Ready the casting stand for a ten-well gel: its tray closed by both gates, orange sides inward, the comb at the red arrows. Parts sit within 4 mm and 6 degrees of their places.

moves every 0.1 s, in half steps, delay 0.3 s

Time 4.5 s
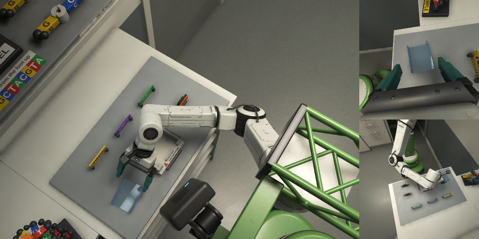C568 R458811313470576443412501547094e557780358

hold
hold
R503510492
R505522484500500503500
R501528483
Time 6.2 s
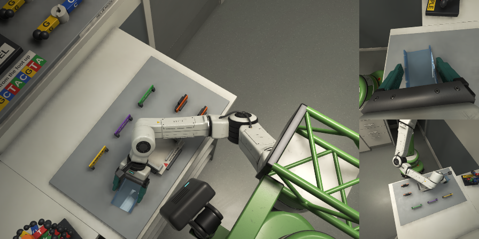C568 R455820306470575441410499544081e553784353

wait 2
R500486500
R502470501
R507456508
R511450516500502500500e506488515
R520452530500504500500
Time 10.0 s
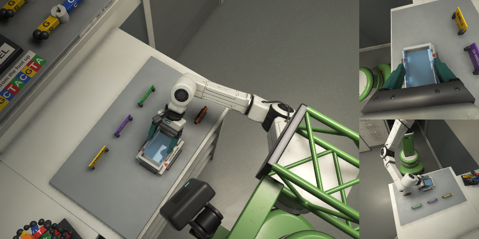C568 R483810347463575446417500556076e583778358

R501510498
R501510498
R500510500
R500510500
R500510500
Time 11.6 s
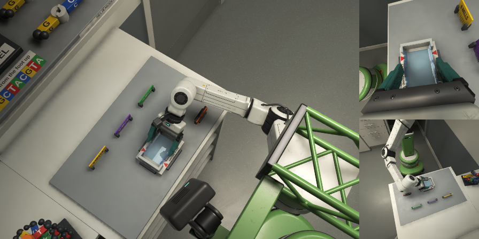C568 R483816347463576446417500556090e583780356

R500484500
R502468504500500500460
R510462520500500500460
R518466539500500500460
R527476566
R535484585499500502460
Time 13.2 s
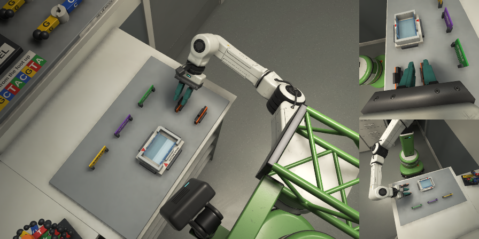C568 R502808391463575445417500556024e585764368

hold
R500500500
R498502499
R495512494
R491522485
R489528484
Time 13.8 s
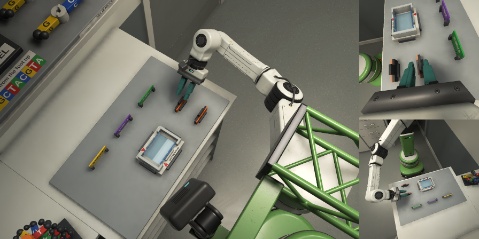C568 R503810396463575445417500556024e583763369

R489526484
R493516490
hold
hold
R500500500500500500476
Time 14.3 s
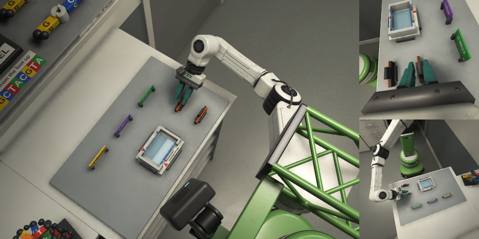C568 R501815393463575445417500556024e582765368

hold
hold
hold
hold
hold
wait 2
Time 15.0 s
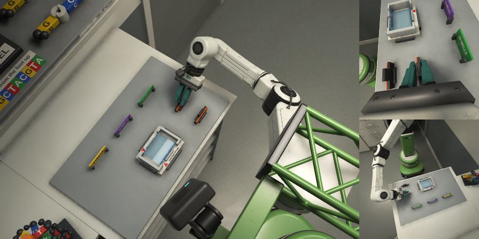C568 R501816392463575445417500556013e582766368

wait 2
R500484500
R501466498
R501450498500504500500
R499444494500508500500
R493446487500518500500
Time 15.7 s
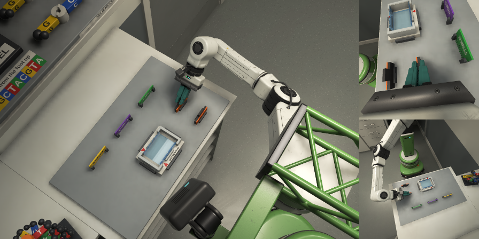C568 R500815392463575445417500556007e582766368

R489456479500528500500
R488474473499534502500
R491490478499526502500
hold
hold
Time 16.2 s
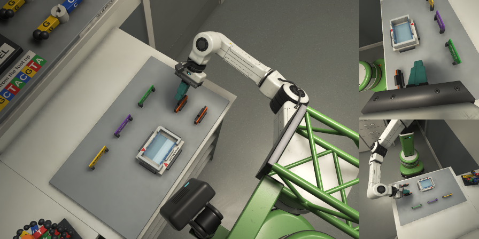C568 R500803390458575450423500564000e589764367

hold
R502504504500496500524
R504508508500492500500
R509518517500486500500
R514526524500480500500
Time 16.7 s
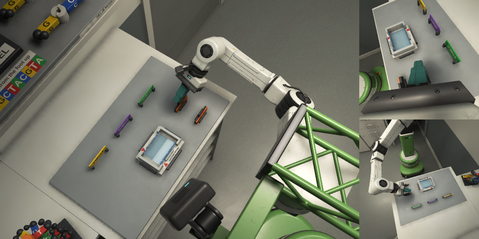C568 R498801387451575456433500574000e593767364

R516532528500476500500
R516530528500476500500
R513522523500482500500
R507514513500490500500
R504506505
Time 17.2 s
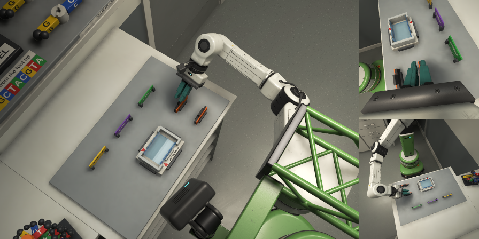C568 R500806391456575450425500566011e588765367

hold
hold
hold
R495510494500498500500
R491522488
R488530483
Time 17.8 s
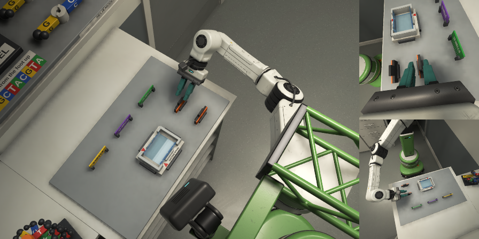C568 R503810395462575445418500557024e584763369

R489526484
R493516490
hold
hold
R501500498500500500476
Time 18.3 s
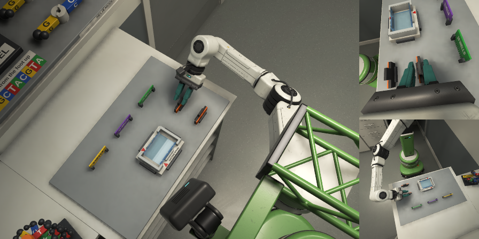C568 R501815393462575445417500556024e582765368

hold
hold
R500498500
hold
hold
hold
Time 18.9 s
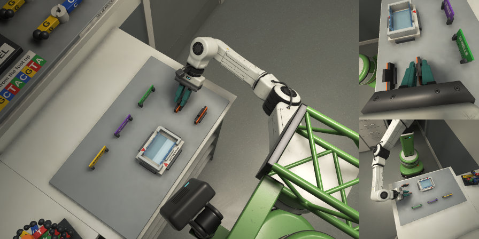C568 R500816392462575445417500556014e582766368

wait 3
R500484500
R500468500
R500450497500504500500
R498444493500508500500
R494446488500518500500
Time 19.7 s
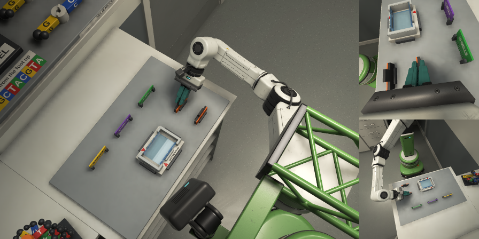C568 R500815392463575445417500556007e583765368

R490456480500526500500
R490474474500534500500
R488490473500536500500
R488498473499538502500
R488498473499538502500
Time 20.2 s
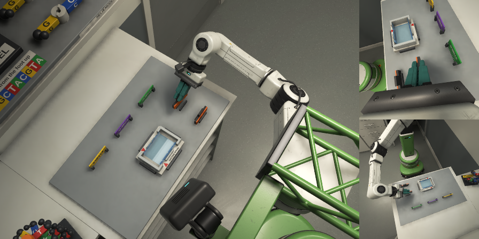C568 R499802389456575450425500566007e589764367

R488498473500538500500
R488500473500536500500
R488500473500536500500e521532460
R490500474500538500500
R490500474500538500500
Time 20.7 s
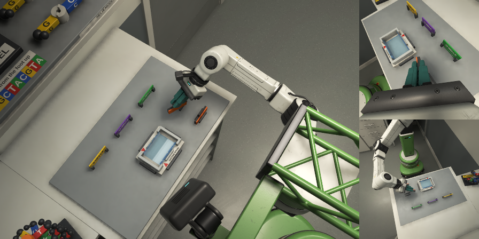C568 R496801382442575468452500588007e598772357

R492500474500538500500
R492498474500538500500
R491498473498536499500
R492500474498536499500
R492500474500538500500e492532461
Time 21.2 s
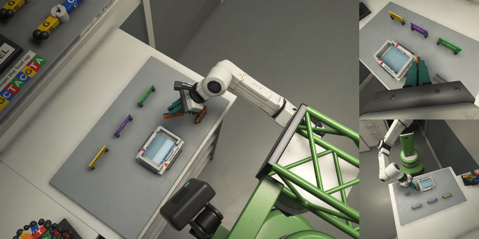C568 R493801375434575490484499599007e603779347

R492498474500538500500
R492500474500538500500
R494500475500538500500
R494500472500538500500
R494502475500536500500
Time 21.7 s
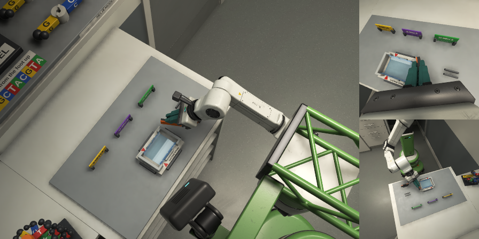C568 R490801368435575512519500598007e602787338

R496504476500534500500
R496508482500524500500
R499510489500514500500
hold
R498502499500502500500
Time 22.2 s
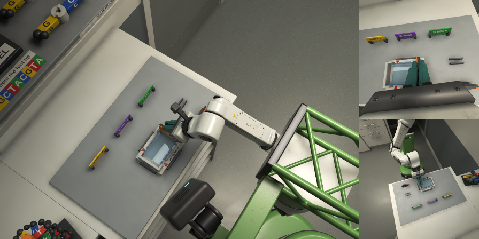C568 R489801362442575533550500586007e596795329

R500500500
hold
R500500500
R500504500
R500508500498500499500e499504494
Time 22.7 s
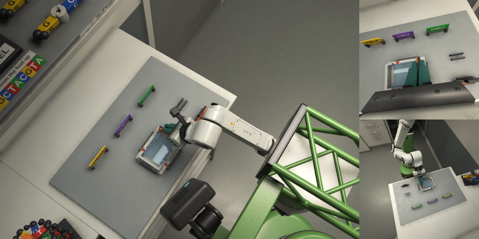C568 R488803361445574537556500583007e595796326

R500510500e500504493
R500510500
R500510500
R500510500
R500510500
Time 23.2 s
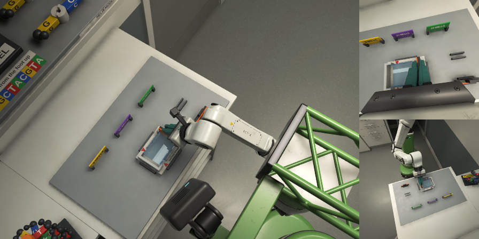C568 R488805361445575537556500583007e595797326

R501508498
R501508498
R500510500
R500510500
R502510501
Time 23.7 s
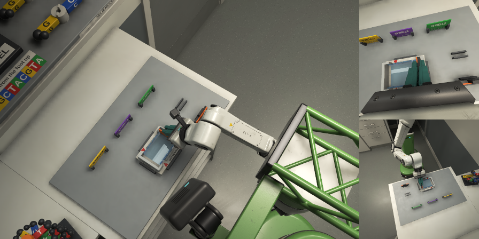C568 R488807360445575537556500583007e596796325

R502510501
R500510500
R500508500
R500508500
hold
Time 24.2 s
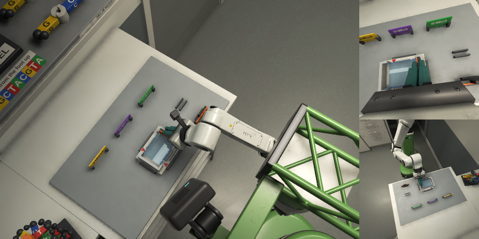C568 R489810361445575537556500583007e598796325

hold
R500502500500500500513
hold
hold
hold
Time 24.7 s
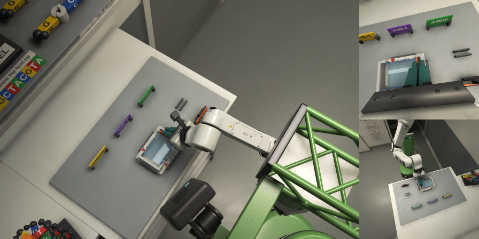C568 R489812361445575537556500583007e599795325

hold
hold
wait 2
R501486498
R503472500e487506500
R511460506e490504503
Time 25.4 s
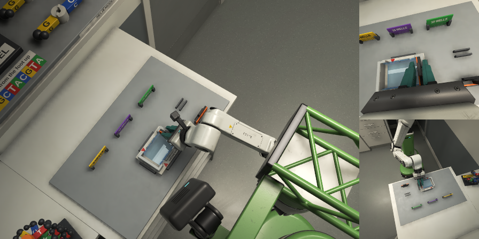C568 R489812361445575537556500583020e599795325

R525456514500500500528e502496507
R544462524498500499500e527484508
R560474534e549474505
R577486541e566464496
R585494548500500497500e580462488
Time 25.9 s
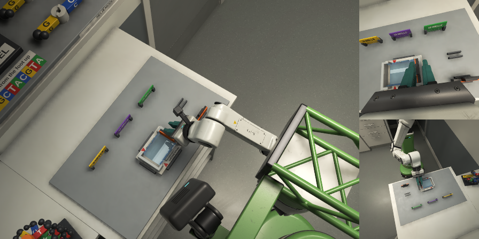C568 R492803362445575537556500583020e598796326

R588502550e577458481
R585510550e572460475
R571524545e556470473
R552536537e537480475
R524540524498500499500e513494483
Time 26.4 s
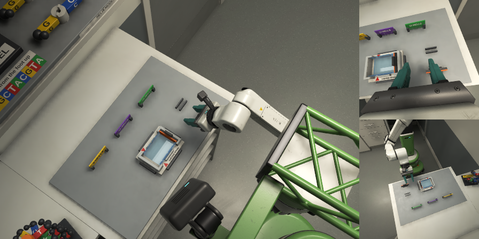C568 R513801374446576536556500583048e615787324

R506534512e500504490
R498520503e496506495
Re498502499
hold
hold
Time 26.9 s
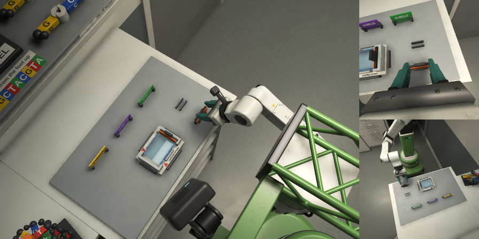C568 R522810381446576536556500583048e623783318

R492510504
R487522507
R484528511
R485526509
R491516505
hold
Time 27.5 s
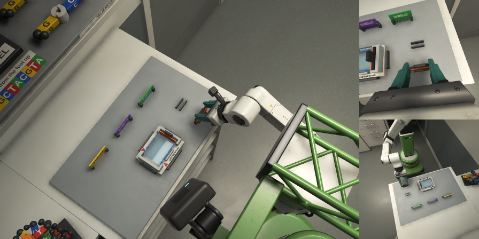C568 R521812382446576536556500583048e622784319

hold
R500498500502500501476
hold
hold
hold
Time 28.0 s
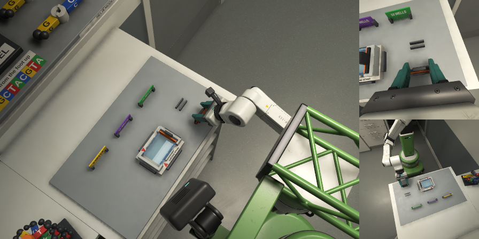C568 R519816383447577536556500583048e620785320

hold
hold
hold
hold
R500500500
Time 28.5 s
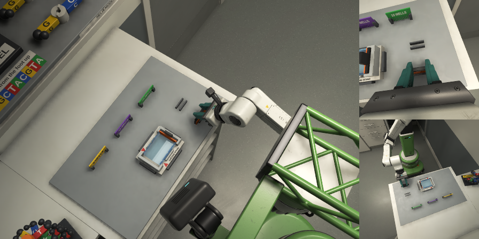C568 R519816383446576536556500583032e620785319

R500500500500502500504
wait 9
R499500502
hold
hold
R500486500
R500468500
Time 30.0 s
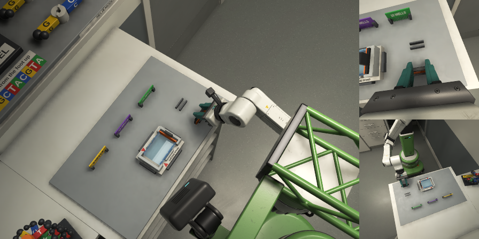C568 R519816383446576537557500582031e620785319

R498450499500498500500
R497442498500496500500e498490526
R493438492500492500500e497488530
R487440487500488500500
R477448477500480500500
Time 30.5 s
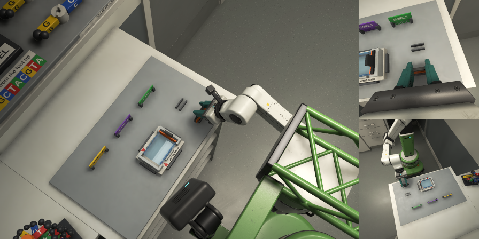C568 R519812383447576537557500583031e620784322

R466462466500470500500
R461480459500464500500
R459494458500462500500
R460498457500462500500e484492528
R459498455500462500500
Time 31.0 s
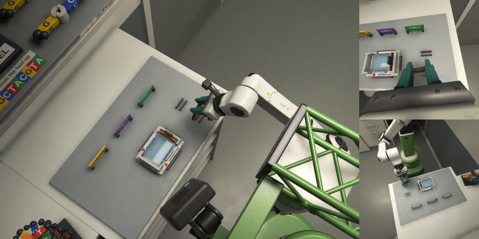C568 R514796378442576528543500590031e620779332

R459500455499462502500
R460500457499460502500
R463500456500460500500
R463500456500462500500
R461500455500462500500
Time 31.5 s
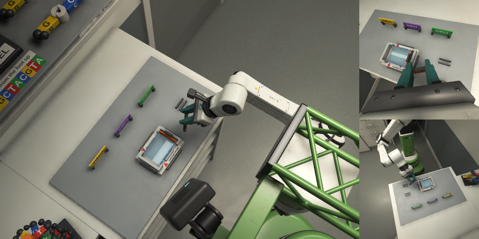C568 R502795367436576506509500600031e615776341

R461498455500462500500e459498534
R462498458500462500500
R463500456499462502500
R465500458499462502500
R465500458500462500500
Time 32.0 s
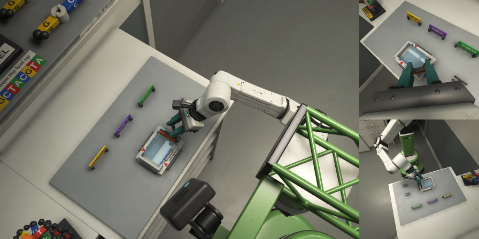C568 R493795357438577485477500597031e607773351

R465498458502462501500
R465500458502462501500
R466500459500462500500
R466504459500464500500
R470516464500466500500
